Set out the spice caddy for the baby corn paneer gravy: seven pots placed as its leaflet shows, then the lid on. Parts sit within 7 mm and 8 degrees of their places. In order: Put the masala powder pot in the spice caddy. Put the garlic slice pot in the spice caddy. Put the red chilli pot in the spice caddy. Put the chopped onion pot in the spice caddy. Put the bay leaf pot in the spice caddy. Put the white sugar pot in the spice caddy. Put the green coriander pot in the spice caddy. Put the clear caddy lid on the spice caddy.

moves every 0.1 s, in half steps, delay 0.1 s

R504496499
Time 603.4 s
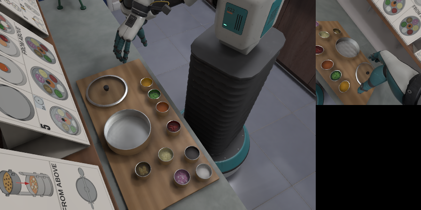C553 R475654427500600500433500425096t515488623i521606624m504606625r487607622l472604602e472661498

Rm500498500
Ri498500500m500481499r500489501l500498501
Ri496500500m500456485r500458494l502476507
Ri495500500m502444462r502436467l506446496
Rm502457456r503447447l507438468
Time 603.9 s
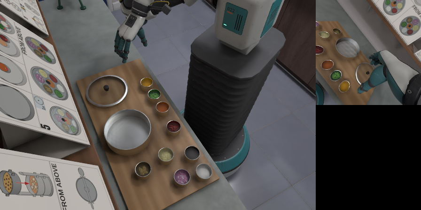C553 R475654427500600500433500425087t515488623i518605624m504574618r487579621l473591608e472661498

Ri498500500m502481467r502475452l504461454
Rl501488464
Rm500499493l501500483
Rm500500496r500500498l501500495
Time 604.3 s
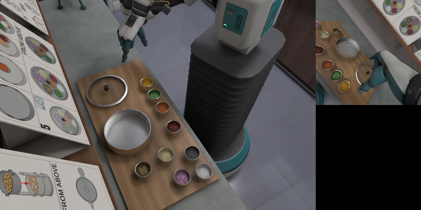C553 R475654427500600500433500426072t515488623i516605624m506544578r490540568l478539564e472661498

R504490499l501499497
R504476499l500500498e500478508
R504456499e505460509
R502442501e507444510
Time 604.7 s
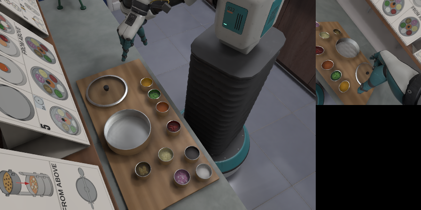C553 R475652427500600500433500425072t515488623i516605624m506544575r490540566l478539560e472660497

R504442501e507446508
R504450499e507450510
R501462498e509456516
R501480498e507474517
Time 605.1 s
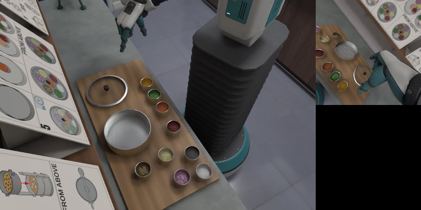C553 R475641427500600500433500425072t515488623i516605624m506544575r490540566l478539560e473650497

hold
hold
hold
hold
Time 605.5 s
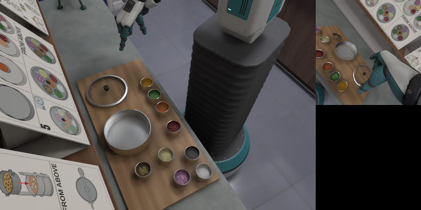C553 R475641427500600500433500426072t515488623i516605624m506544575r490540566l478539560e474648498

hold
B499500503
B494501514
B486503530
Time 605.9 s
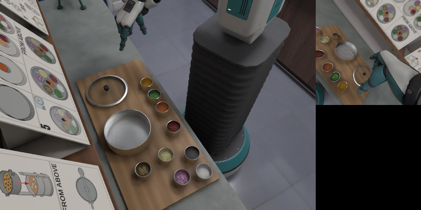C553 R475640426500600500434500425072t515488623i516605624m506544575r490540566l478539560e474647497

B479504545
B473505558
B469505566
B467505571
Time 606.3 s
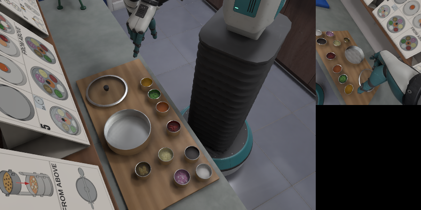C553 R489640418500600500445500416072t515488623i516605624m506544575r490540566l478539560e477647489

B467505571
B470505566
B474505559
B480504545
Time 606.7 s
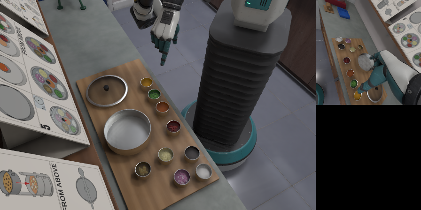C553 R509640409500600500463500407072t515488623i516605624m506544575r490540566l478539560e483647477

B486502530
B494501513
hold
hold
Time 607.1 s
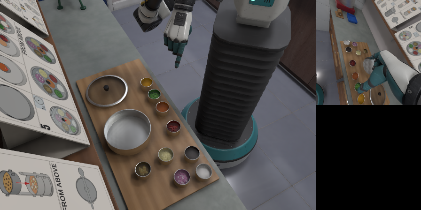C553 R517640407500600500470500405072t515488623i516605624m506544575r490540566l478539560e487647471

hold
hold
hold
hold
